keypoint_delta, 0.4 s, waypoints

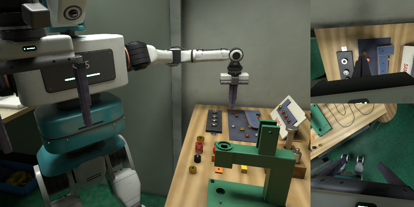R -205 180 341, 0 100 0, -81 0 -58, 128. L 376 427 1000, 1 100 0, 98 -1 -20, 2. Base. Camera 485, -2 37 93, 100 5 0

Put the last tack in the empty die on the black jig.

R500500500 L450499501494501500502501498 B500500500
